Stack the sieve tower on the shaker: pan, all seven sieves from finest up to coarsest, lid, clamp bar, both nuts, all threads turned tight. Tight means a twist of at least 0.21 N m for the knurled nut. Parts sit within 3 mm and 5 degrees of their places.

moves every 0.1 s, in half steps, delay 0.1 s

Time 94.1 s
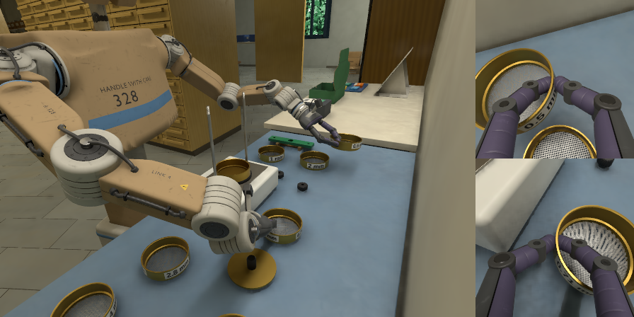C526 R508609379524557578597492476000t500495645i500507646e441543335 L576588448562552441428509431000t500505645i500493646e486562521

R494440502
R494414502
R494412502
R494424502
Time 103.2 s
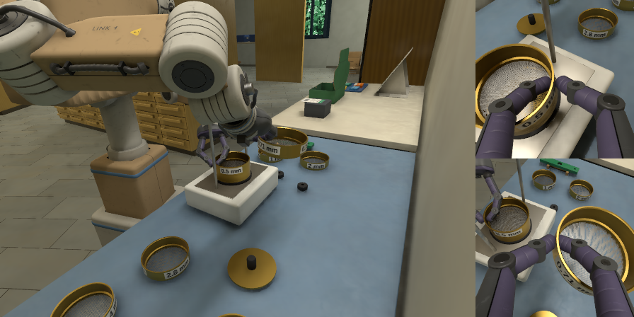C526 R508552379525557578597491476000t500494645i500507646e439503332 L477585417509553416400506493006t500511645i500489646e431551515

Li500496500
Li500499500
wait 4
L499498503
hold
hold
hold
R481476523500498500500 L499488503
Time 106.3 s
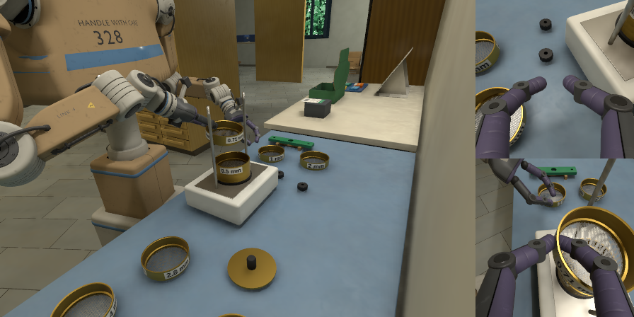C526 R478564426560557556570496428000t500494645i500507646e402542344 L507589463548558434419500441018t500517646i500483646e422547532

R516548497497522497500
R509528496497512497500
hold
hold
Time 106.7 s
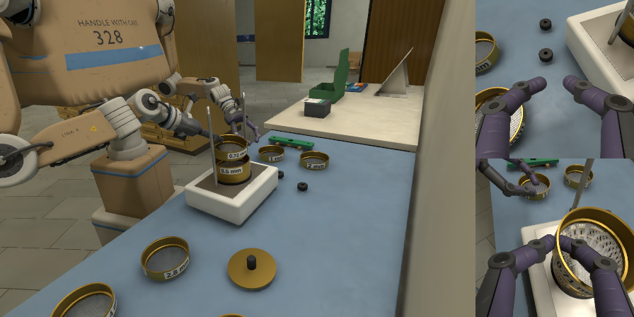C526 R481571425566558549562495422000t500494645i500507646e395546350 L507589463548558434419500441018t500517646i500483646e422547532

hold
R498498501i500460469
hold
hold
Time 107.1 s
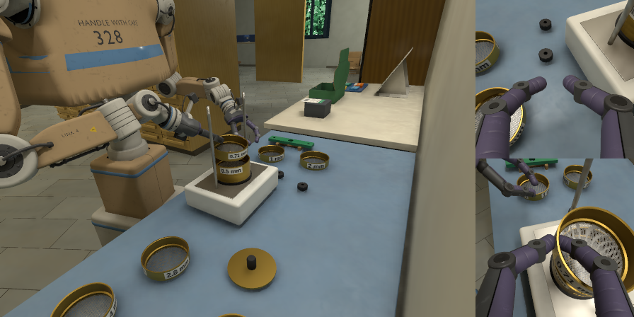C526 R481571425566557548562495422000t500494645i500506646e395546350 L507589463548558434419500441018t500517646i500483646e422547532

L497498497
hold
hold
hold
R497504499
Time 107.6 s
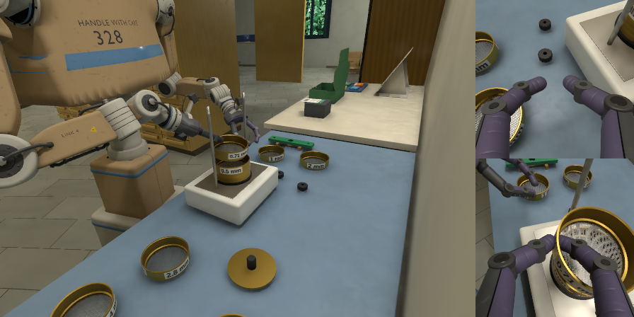C526 R481571425566557548562495422000t500494645i500506646e395546350 L507589462548558434419500441018t500517646i500483646e422547532

R499514498499500498500
R497516499
R498514501499500498500
R497512499
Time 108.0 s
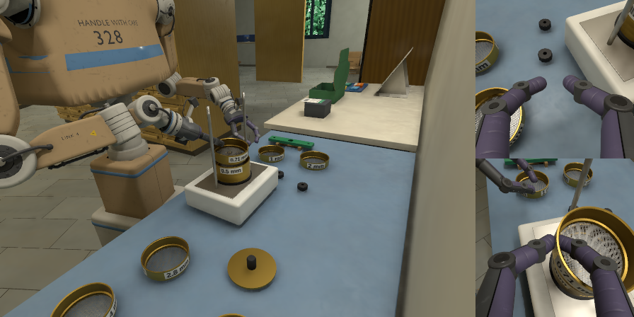C526 R481575425567557548562494422000t500494645i500506646e394546351 L507589462548558434419500441018t500517646i500483646e422547532

R499510498
R501508497
R500508496
R500508496
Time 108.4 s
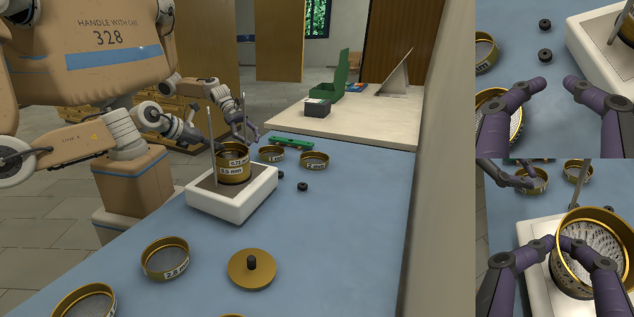C526 R482577425567557548562494422000t500494645i500506646e393546351 L507589462548558434419500441018t500517646i500483646e422547532

R498512496
R498508501
R496502502
R496498502 L498496501
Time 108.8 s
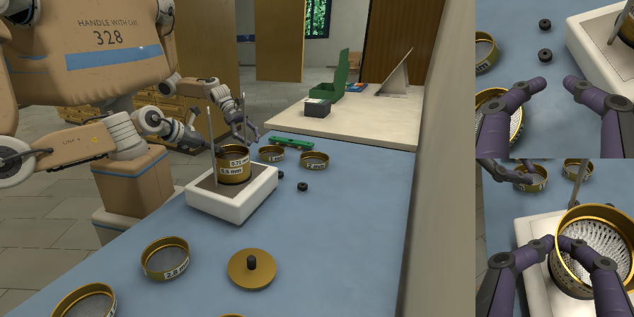C526 R482579425567557548562494422000t500494645i500506646e393546351 L507589462548558434419500441018t500517646i500483646e422547532

R496498502t500518490i500468478
Rt500506497i500488494
R496496502t500499500i500501500
Rt500497500i500503500
R498498501t500495500i500504500
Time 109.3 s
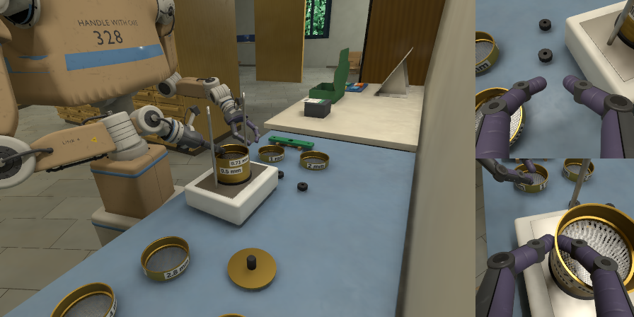C526 R482579425567557548562494422000t500493645i500508646e392547351 L507589462548558434419500441018t500517646i500483646e422547532

Rt500493500i500506500
Ri500506500
Rt500496501
Ri500502501
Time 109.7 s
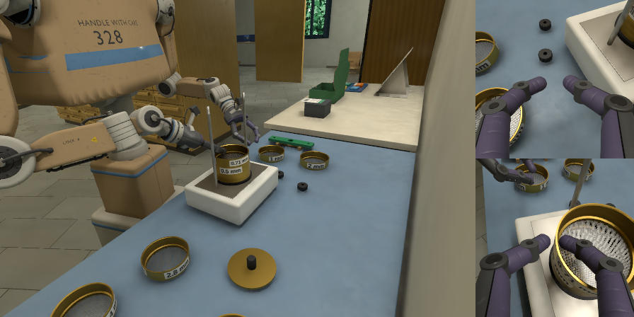C526 R482579425567557548562494422012t500486645i500514646e392547351 L507589462548558434419500441018t500517646i500483646e422547532

hold
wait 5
R499498498
hold
hold
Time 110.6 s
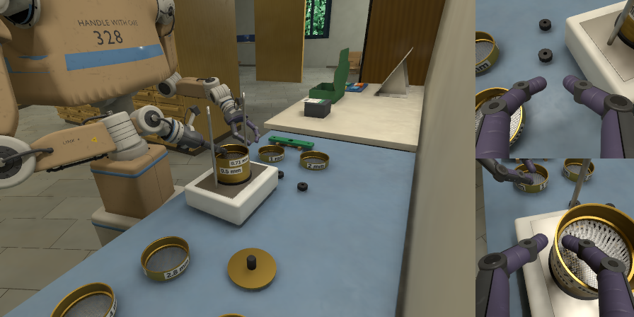C526 R482579425567557548562494422015t500484646i500515647e393547351 L507589462548558434419500441018t500517646i500483646e422547532

hold
R497488499e508496492 L510506513503494497500
R497476499 L525516529507488495500
R497466499 L534520540508486494500
R495458498500498500500t500498500i500502500 L536522544510486493500
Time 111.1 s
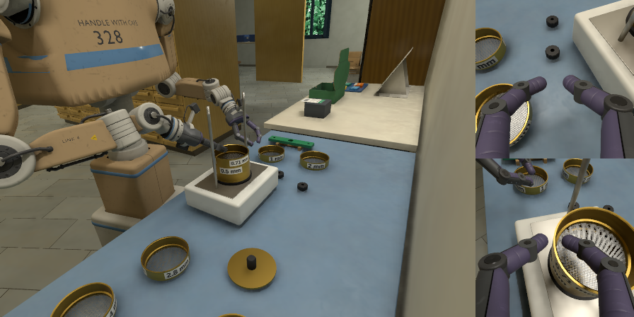C526 R482576425567557548562494422015t500484646i500515647e394546350 L511591467553558438422503437018t500517646i500483646e422547531

R479458485500492500500 L525524533508490494500
R459466470501484502500 L511524517505494496500
R443486448501482502500 L505514507
R439512428503486503500
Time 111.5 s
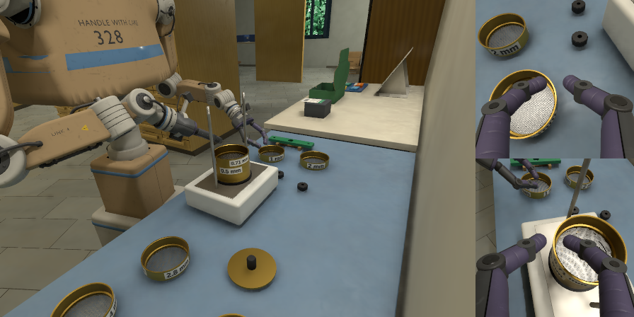C526 R476568420563557553568494426018t500482646i500517647e392541339 L516597473558559444427509432018t500517646i500483646e422547530

R454528417503500503500
R473536411503516501500
R482542410503528501500 L498498501
R482544412501534502500e433476485
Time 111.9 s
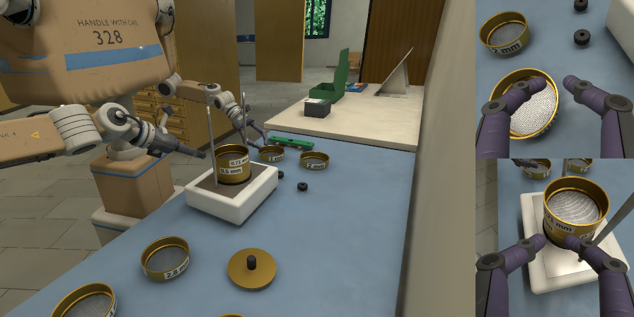C526 R468575401564557551564497423018t500482646i500517647e377533329 L516597473559559445427509432018t500517646i500483646e422547530

R476542417501536502500e435478495
R468540424502536499500e431484507
R463536438500538500500
R462528455500538500500
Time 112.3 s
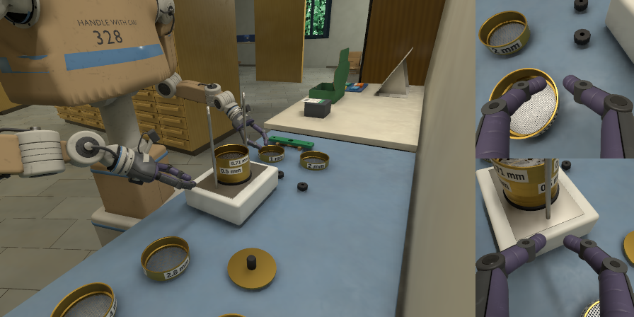C526 R462584384575557534543499410019t500482646i500517647e363529329 L516597473559559445427509432018t500517646i500483646e422547530

R461526469500538500500
R464522482500538500500
R467518490500538500500
R467516494500536500500
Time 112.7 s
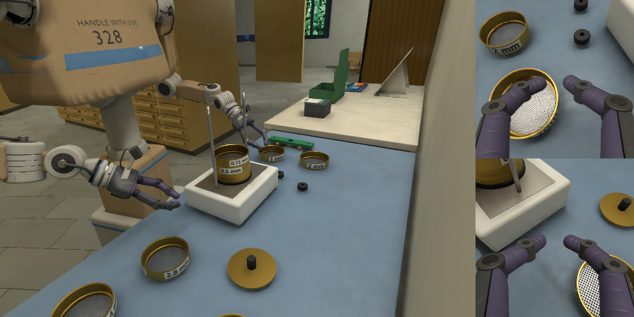C526 R455590376581557513516500401019t500482646i500517647e352532340 L516597473559559445427509432018t500517646i500483646e422547530

R473512498500530500500
R480508500500524500500
R490504502
R496500502
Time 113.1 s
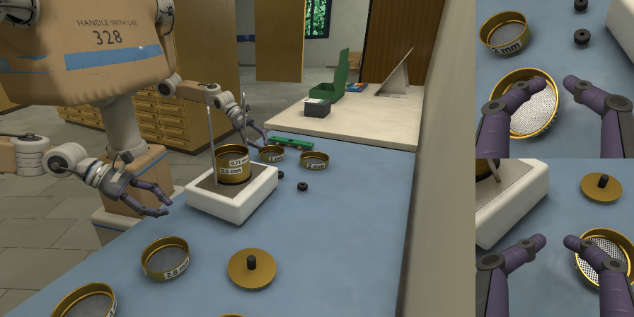C526 R450592375582557498497500400019t500482646i500517647e347534350 L516597473559559445427509432018t500517646i500483646e422547530

hold
hold
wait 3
R501498502
hold
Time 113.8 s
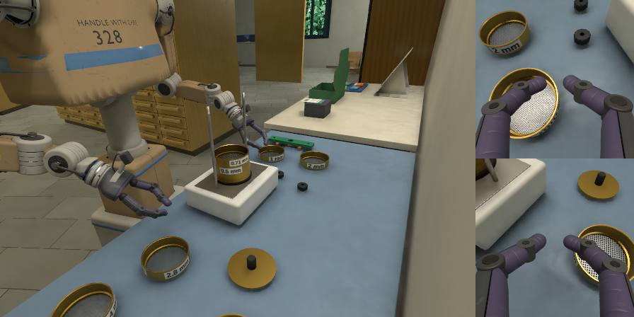C526 R450592375582557497496500400019t500482646i500517647e347534351 L516597473559559445427509432018t500517646i500483646e422547530

hold
hold
L498516501
L500534500
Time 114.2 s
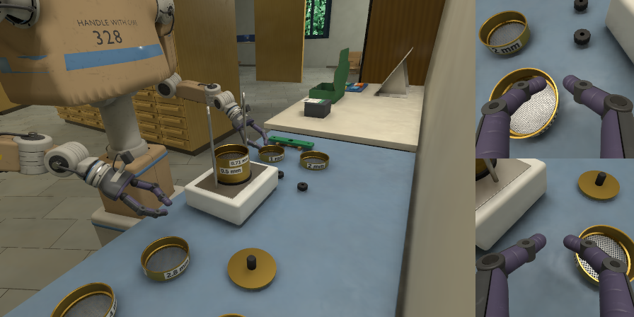C526 R450592376582557497496500400019t500482646i500517647e347534351 L516599473559559445427509432018t500517646i500483646e423548530

L500540500
L498536501
L498534501
L498528501
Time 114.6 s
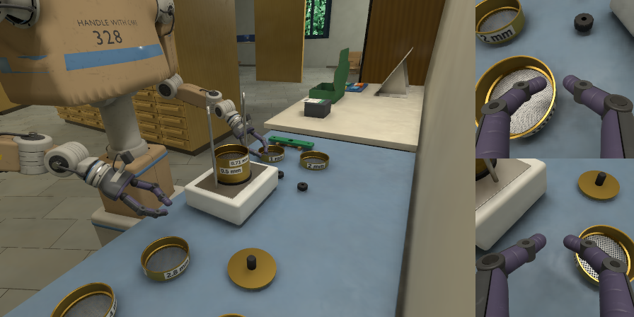C526 R450592376582557497496500400019t500482646i500517647e347534351 L516607473559559445427509432018t500517646i500483646e424548528

L498516501
hold
hold
Lt500495500i500504500
hold
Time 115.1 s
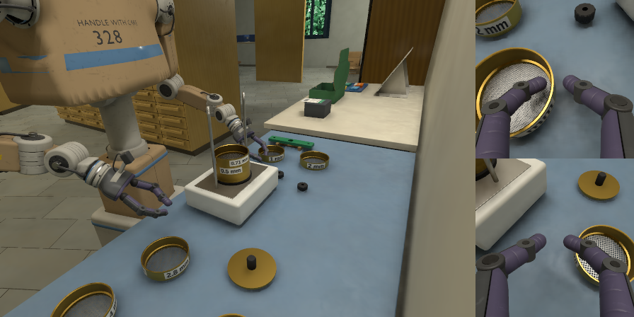C526 R450592376582557497496500400019t500482646i500517647e347534351 L516610473559559445427509432018t500517646i500483646e425549527

Lt500495500i500504500
Lt500495500i500504500
Lt500495500i500504500
Lt500495500i500504500
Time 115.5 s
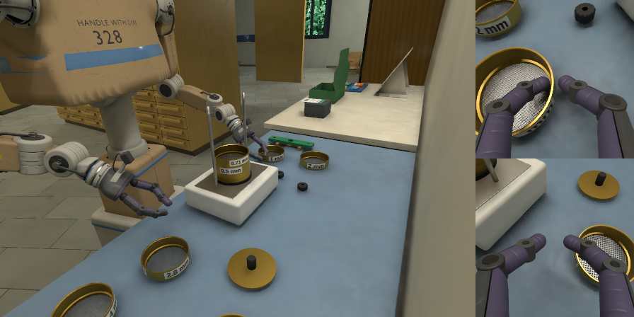C526 R450592376582557497496500400019t500482646i500517647e347534351 L516610473559559445427509432006t500510646i500488646e425548527

L500498500t500495500i500504500
Li500505500
Lt500490495i500514493
Lt500481488i500529482
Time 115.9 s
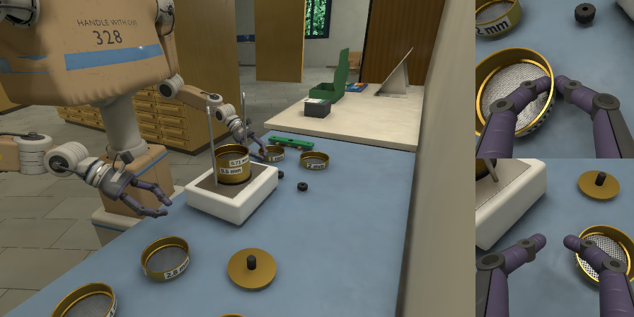C526 R450592376582557497496500400019t500482646i500517647e347534351 L516610473559559445427509432000t500506647i500491647e425549527

Lt500473481i500539471
Li500537473
Lt500474483i500538473
hold
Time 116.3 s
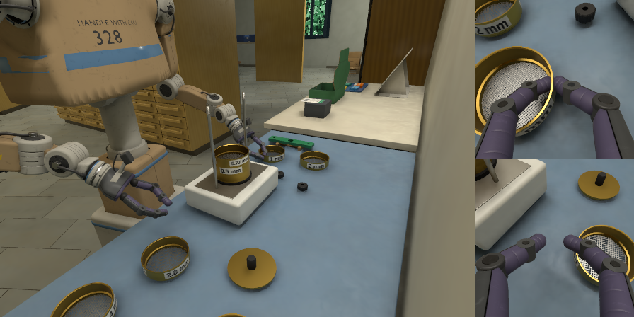C526 R450592376582557497496500400019t500482646i500517647e347534351 L516610473559559445427509432000t500504645i500492646e425549527

hold
L498486501
L498472501
L500444500
L500416500
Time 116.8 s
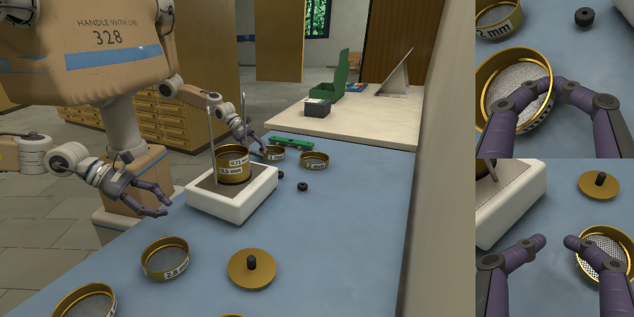C526 R450592376582557497496500400019t500482646i500517647e347534351 L516606473558559445427509432000t500504645i500492646e423548528

L498410501
L499424498
L500454500
hold
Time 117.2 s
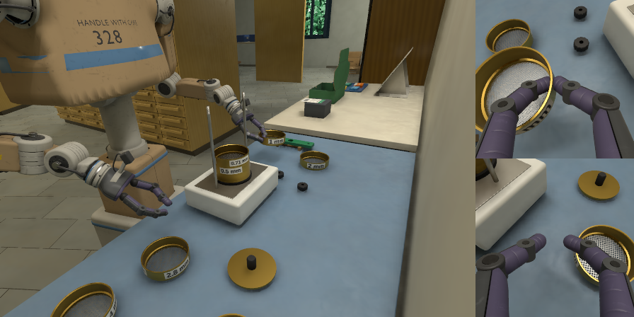C526 R450592376582557497496500400019t500482646i500517647e347534351 L516589473559559445427509432000t500504645i500492646e422547532

hold
hold
hold
hold
L500498500
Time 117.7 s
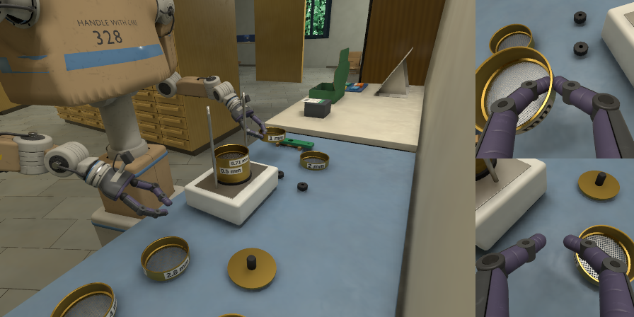C526 R450592376582557497496500400019t500482646i500517647e347534351 L516588473559559445427509432000t500504645i500492646e422547532

hold
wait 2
L476484489500510500500
L451470475500522500500
L432462468500528500500
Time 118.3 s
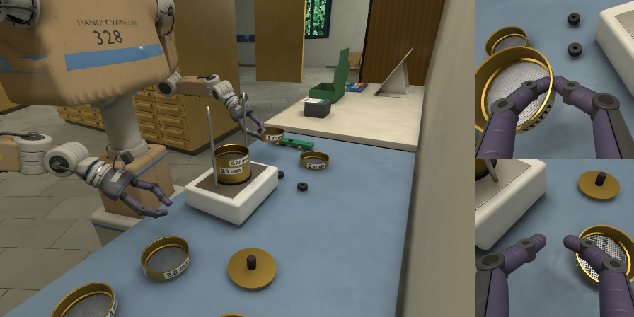C526 R450592376582557497496500400019t500482646i500517647e347534351 L511586470554559440422509438000t500504645i500492646e422546535

L425460462498532501500
L422458459498534501500
L421456457499536503500
L424456458501536502500
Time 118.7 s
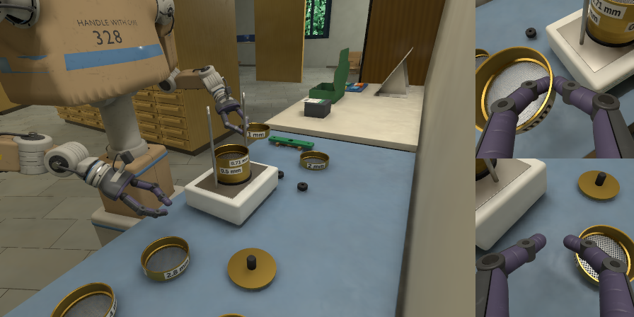C526 R450592376582557497496500400019t500482646i500517647e347534351 L494577461537559429409508459000t500504645i500492646e423543541

L425456456500536500500
L426456449498536501500
L428458443499536503500
L439458437499534503500
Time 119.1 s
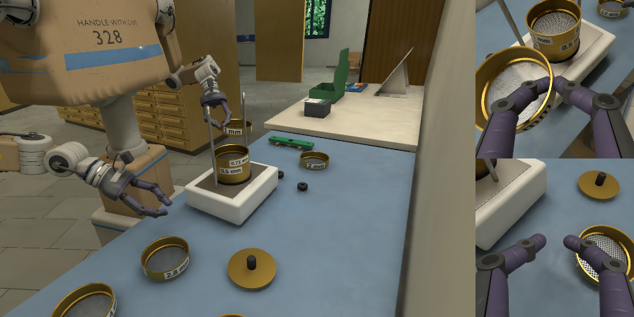C526 R450592376582557497496500400019t500482646i500517647e347534351 L477568450517560422402507484000t500504645i500492646e431543543

L448460429499534503500e599502471
L467468416499530503500t500475484i500539472e617496459
L488476410501524502500e617492442
L515490413501514502500e586496427
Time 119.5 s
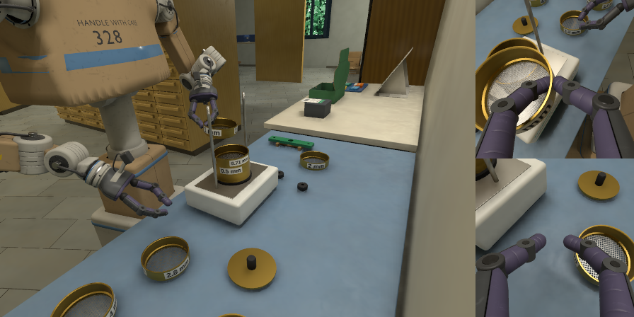C526 R450592376582557497496500400019t500482646i500517647e347534351 L469562432500560420400506505000t500504645i500492646e454543533

L536502422499504503500e549502425
L537510439499498503500e523506441
L530514463500494500500e507504465
L518510481
